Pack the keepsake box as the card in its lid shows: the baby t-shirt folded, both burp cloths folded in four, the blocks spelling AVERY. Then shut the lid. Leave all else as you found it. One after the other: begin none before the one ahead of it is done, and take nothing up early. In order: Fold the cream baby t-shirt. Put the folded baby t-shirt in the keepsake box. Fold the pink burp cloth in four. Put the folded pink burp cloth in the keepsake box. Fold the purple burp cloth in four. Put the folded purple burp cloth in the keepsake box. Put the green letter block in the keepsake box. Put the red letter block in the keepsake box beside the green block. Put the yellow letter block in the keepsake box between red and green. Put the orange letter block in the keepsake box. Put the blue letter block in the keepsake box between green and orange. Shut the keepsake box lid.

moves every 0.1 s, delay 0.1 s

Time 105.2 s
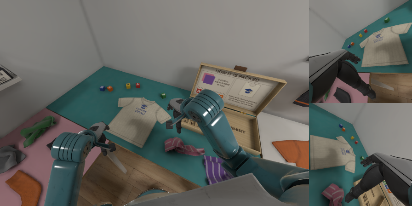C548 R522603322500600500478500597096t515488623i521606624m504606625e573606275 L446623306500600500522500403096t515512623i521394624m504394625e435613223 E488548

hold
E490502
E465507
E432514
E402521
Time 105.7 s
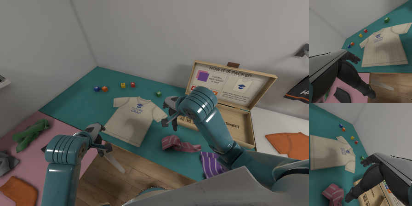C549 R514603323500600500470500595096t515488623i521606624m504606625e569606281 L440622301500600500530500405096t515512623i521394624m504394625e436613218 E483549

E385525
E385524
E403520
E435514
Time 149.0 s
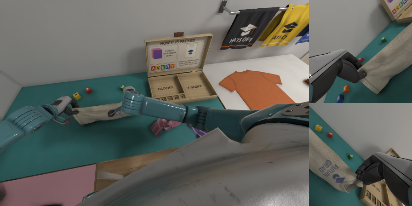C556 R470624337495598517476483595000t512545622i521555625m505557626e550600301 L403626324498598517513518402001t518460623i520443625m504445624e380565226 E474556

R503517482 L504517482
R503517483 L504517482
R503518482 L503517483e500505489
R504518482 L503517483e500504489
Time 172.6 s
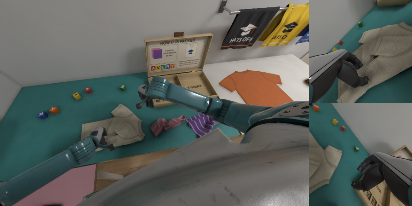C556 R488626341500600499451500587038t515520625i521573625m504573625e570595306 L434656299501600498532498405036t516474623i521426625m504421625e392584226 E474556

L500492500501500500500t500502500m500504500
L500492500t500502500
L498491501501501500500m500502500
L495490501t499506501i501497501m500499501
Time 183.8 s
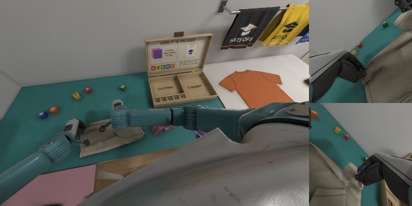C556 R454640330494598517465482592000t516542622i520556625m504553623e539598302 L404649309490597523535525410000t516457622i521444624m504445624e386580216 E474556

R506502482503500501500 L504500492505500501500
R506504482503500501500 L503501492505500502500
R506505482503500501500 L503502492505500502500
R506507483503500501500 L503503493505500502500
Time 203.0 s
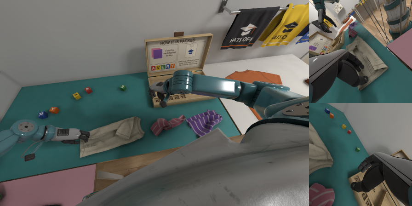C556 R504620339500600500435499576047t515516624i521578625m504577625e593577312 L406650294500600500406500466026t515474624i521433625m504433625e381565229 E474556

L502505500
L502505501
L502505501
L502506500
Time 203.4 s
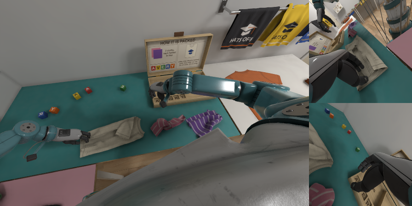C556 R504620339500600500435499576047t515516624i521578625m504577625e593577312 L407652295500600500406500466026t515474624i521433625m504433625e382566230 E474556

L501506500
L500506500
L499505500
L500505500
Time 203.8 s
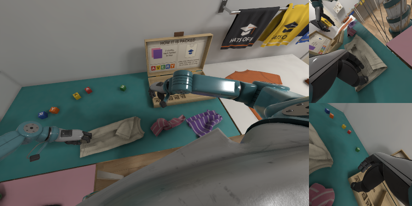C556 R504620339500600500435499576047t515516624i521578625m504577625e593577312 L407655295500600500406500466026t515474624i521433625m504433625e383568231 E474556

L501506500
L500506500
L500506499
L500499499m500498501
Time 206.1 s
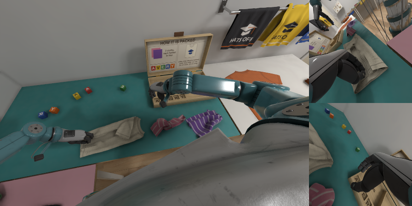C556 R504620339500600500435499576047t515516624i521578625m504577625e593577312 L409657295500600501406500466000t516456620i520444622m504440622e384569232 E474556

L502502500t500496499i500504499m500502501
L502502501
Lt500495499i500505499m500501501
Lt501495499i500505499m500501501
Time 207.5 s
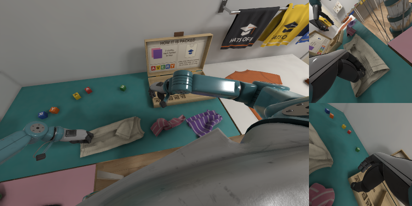C556 R504620339500600500435499576047t515516624i521578625m504577625e593577312 L410657296500600501406501466000t516455621i521446624m504448622e384570232 E474556

L499499499t500511503i500495502m500493503
L499498499t500512502i500491501m500490503
L499497500t500510501i500491500m500488502
L499497500500500499500i500493500m500489502
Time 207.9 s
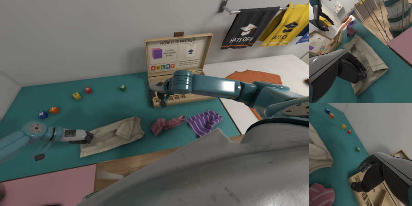C556 R504620339500600500435499576047t515516624i521578625m504577625e593577312 L410656295500600500406500466008t516464624i521441626m504442624e384569231 E474556

L498497500500500498500i500497500m500492501
L498497499t500502500m500497500
L498497499500500499500m500502499
L499497499501499498500t500504500i500497500m500500499
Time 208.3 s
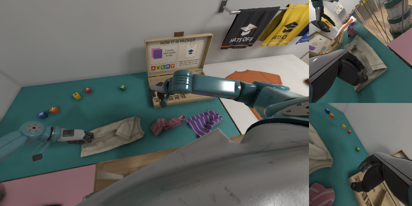C556 R504620339500600500435499576047t515516624i521578625m504577625e593577312 L409655295502600500406502466023t515470624i521435625m504431626e383569231 E474556

L498497498
L498497498501500498500i500497500m500499500
L497497498501500498500
L497498497500500498500t500501500
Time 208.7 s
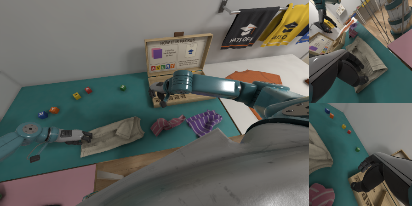C556 R504620339500600500435499576047t515516624i521578625m504577625e593577312 L409653295505600502406505465027t515474624i521432625m504431625e383569229 E474556

L498497497500500497500
L499499498
L500502498
L500503498
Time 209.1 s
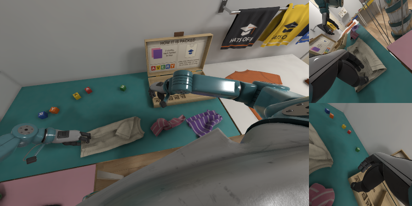C556 R504620339500600500435499576047t515516624i521578625m504577625e593577312 L408652293508600502407508465028t515475624i521432625m504431625e382569228 E474556

L500503499
L500503499
hold
hold
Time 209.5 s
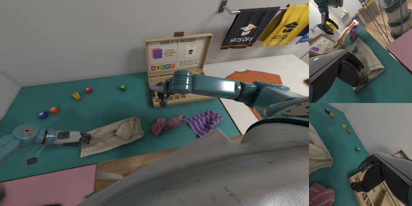C556 R504620339500600500435499576047t515516624i521578625m504577625e593577312 L408654293508600502407508465028t515475624i521432625m504431625e383569228 E474556

hold
L500501501
L500503500
L500505500
L500506500
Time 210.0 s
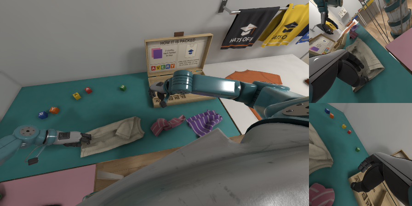C556 R504620339500600500435499576047t515516624i521578625m504577625e593577312 L408655293508600502407508465028t515475624i521432625m504431625e383570228 E474556

L501506500
L500506500
L500500500
hold
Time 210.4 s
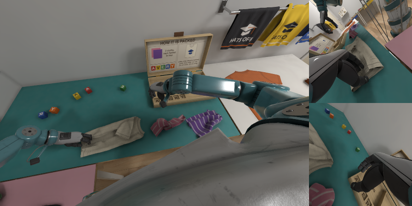C555 R504620339500600500435499576047t515516624i521578625m504577625e593577312 L408656293508600502407508465028t516474624i521432625m504432625e384571229 E474556

hold
hold
hold
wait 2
L500501499t499500501
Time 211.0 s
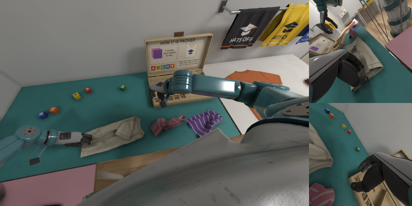C556 R504620339500600500435499576047t515516624i521578625m504577625e593577312 L408656293508600502407508465028t515475624i521432625m504432625e384571228 E474556

L500502499
hold
hold
Lt500501500
hold
hold
hold
Lt500502500
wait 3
L500503500500501502500t500502500
L500503500500501503500
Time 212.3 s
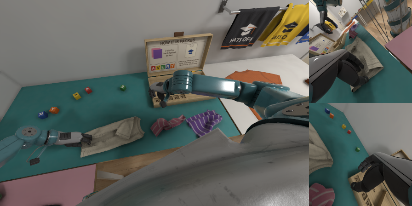C556 R504620339500600500435499576047t515516624i521578625m504577625e593577312 L408656293508600502407508465028t515474624i521432625m504432625e384571228 E474556

L500503500
hold
L500503500
Lt500501500
L501503500t500495499i500504499m500502499
L502503500500500499500t501488497i500508498m500504499
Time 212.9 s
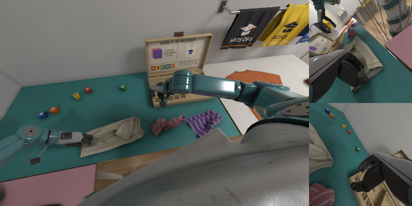C555 R504620339500600500435499576047t515516624i521578625m504577625e593577312 L408656293505600502406505466028t516475624i521432625m504432625e383571229 E474556

L503503500t501482495i499511497m500506498
L503503500501500498500
L503502501i500506498m500504499
L503502501t500495499i500505499m500503500
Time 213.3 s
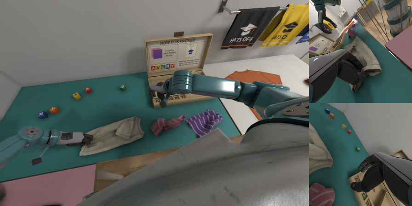C556 R504620339500600500435499576047t515516624i521578625m504577625e593577312 L409657293507600503406507466006t516460620i520441623m504437623e384571228 E474556

L503502501500500498500
L503502501501500497500t500495499i500505499m500502500
L502503501501501497500t501493498i500505499m500502500
L502503500501501498500i500506499m500503500
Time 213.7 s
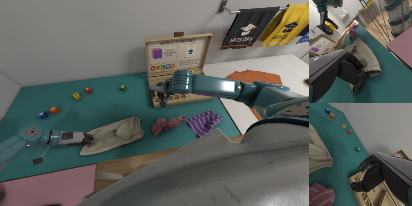C556 R504620339500600500435499576047t515516624i521578625m504577625e593577312 L410657294510599504407511466004t516460621i521443623m504440623e384572229 E474556

L503503500501500498500t501493498
L502503500501500498500t501492498i499507498m500503500
hold
Lt501491498i499507498
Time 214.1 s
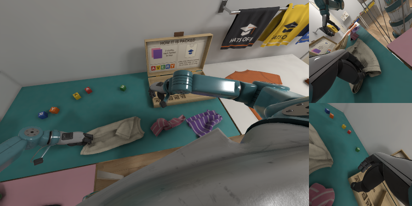C555 R504620339500600500435499576047t515516624i521578625m504577625e593577312 L411657294513599505407514466002t516459621i521443624m504442624e385574229 E474556

Lt501491497i500508497m500503499
Lt501490497i500509497
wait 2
L501497500499500500500m500503499
L502490500499499499500i500510497
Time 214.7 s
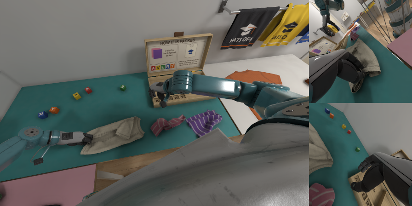C555 R504620339500600500435499576047t515516624i521578625m504577625e593577312 L411657294513599505407514466001t516459622i521442624m504444623e385574229 E474556

L503485501t501490496
L504483501
L505483502t501489496m500502500
L506484503i499510496
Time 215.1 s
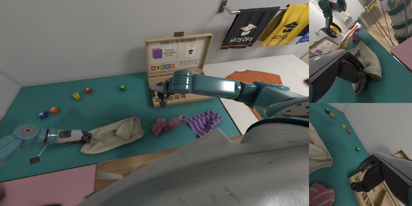C556 R504620339500600500435499576047t515516624i521578625m504577625e593577312 L412650294514599505407514465000t516459622i521443625m504445623e383571227 E474556

L507484503
L509485502t501489496i499511496m500502499
L510485503
L511485504m500502499
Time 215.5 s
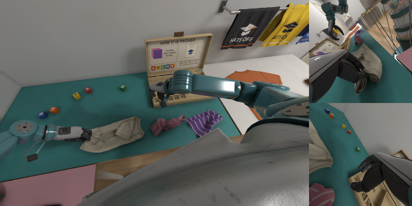C556 R504620339500600500435499576047t515516624i521578625m504577625e593577312 L416644296514599505407514465000t516458622i521443625m504446623e381568226 E474556

L512486505e497492504
L513487505500500499500e498492504
L515488505t501488496
L516488505
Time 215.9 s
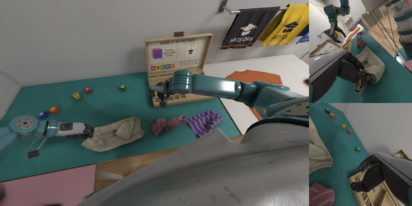C556 R504620339500600500435499576047t515516624i521578625m504577625e593577312 L421638298514599505407515465000t516458622i521443625m504446623e380564227 E474556

L516489505m500502500
L516490506t501488495i499512496
L517491506m501503499
L518492506i499513496
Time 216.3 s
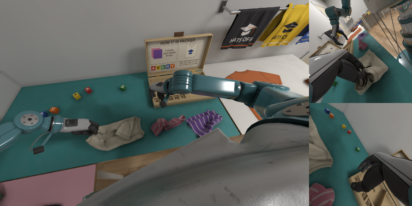C556 R504620339500600500435499576047t515516624i521578625m504577625e593577312 L428633300514599505407515465000t516458623i521443625m504447624e380563229 E474556

L518493506t501487495i499513495
L518494506m500503499
L519496506e503498511
L519497507501500499500e504498512
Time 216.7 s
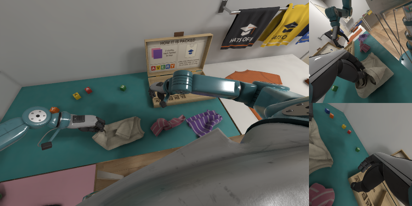C556 R504620339500600500435499576047t515516624i521578625m504577625e593577312 L436630303514599505407515465000t516458623i522444625m505447624e381562233 E474556

L519497507
L519498507
L519500506
L519501506
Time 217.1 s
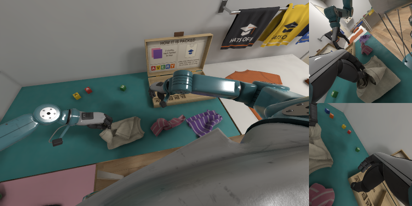C556 R504620339500600500435499576047t515516624i521578625m504577625e593577312 L444629306515599505408516466000t516458623i522444625m504447624e383562238 E474556

L519502506
L518503506
L517505506
L516506506
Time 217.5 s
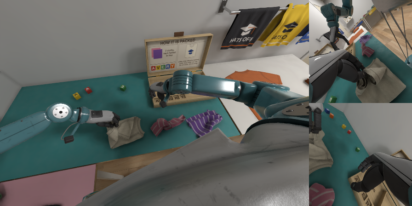C556 R504620339500600500435499576047t515516624i521578625m504577625e593577312 L452630309515599505407516466000t516458623i522444625m504447624e386563243 E474556

L515507506
L515508505
L515509505500500499500e510504511
L514510505
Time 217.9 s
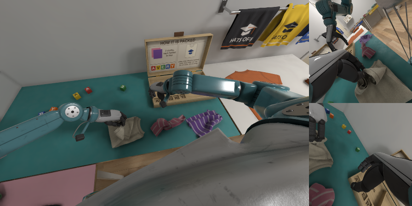C556 R504620339500600500435499576047t515516624i521578625m504577625e593577312 L459634311515599505408516465000t516458623i522444625m504447624e390566247 E474556

L513510504
L512512503
L510513503
L509513504
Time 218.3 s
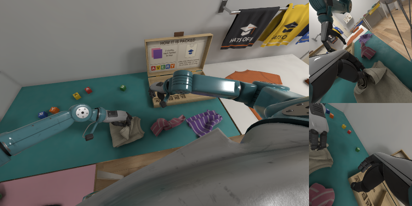C556 R504620339500600500435499576047t515516624i521578625m504577625e593577312 L465639313516599505408517466000t516458623i522444625m504447624e395568251 E474556

L508514503
L507514502
L505515502
L504515502501500500500
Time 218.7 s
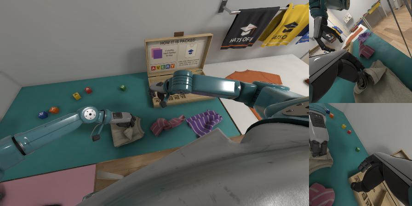C556 R504620339500600500435499576047t515516624i521578625m504577625e593577312 L468645314516599505408517466000t516458623i522444625m504447624e399573252 E474556

L503515501
L502515501
L501510500
hold
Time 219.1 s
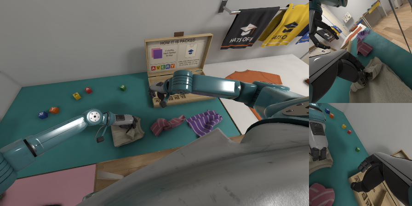C556 R504620339500600500435499576047t515516624i521578625m504577625e593577312 L469651315516599506408517466000t516458623i522444625m504447624e403577252 E474556

L500500500
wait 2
L498500499
L497500499
L496500499
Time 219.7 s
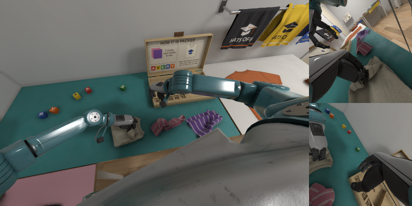C556 R504620339500600500435499576047t515516624i521578625m504577625e593577312 L468651314516599506408517466000t516458623i522444625m504447624e403578252 E474556

L496500499500500499500
L497500499t501492497i499508497m500500499
L497500499500500498500t500502500i499501499m500495501
L498499499501500498500t499509502i499496500m500492502
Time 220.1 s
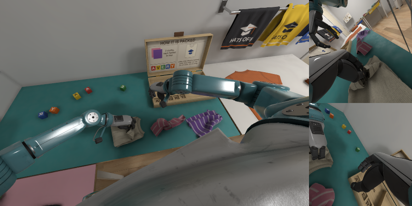C556 R504620339500600500435499576047t515516624i521578625m504577625e593577312 L467651314517598506408518466000t516458623i522443626m504447624e402578251 E474556

L498499499501500498500t500508502i500498500m500494502
Lt500513501i500491500m500492501
L499500500t500511500i500491500m500491500
L499501499t500508500
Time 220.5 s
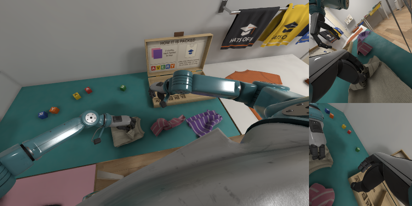C556 R504620339500600500435499576047t515516624i521578625m504577625e593577312 L467651314520598507408521466016t515469624i521438625m504438625e402579249 E474556

Lt500501500i500499500m500499500
Lt500503500i500497500m500496500
Lt500505500i500495500m500495500
hold
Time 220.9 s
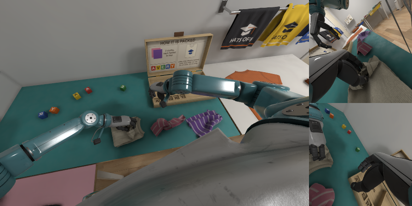C556 R504620339500600500435499576047t515516624i521578625m504577625e593577312 L466651313520598507408521466027t515474624i521433625m504432625e401579249 E474556

hold
hold
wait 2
L501500501
hold
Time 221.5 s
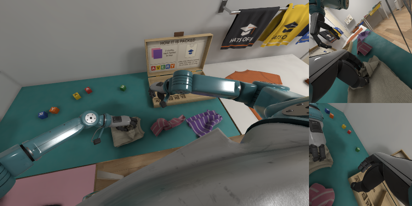C556 R504620339500600500435499576047t515516624i521578625m504577625e593577312 L466651314519598507408521466036t515478624i521428625m504428625e401579249 E474556

hold
L503501501
L506501502
L507501502
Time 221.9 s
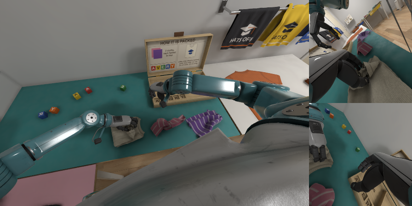C556 R504620339500600500435499576047t515516624i521578625m504577625e593577312 L467651314520598507408521466036t515478624i521428625m504428625e402579250 E474556

L506500502e503498505
L506500502e503498505
L506500503e504500504
L506501503e505501504
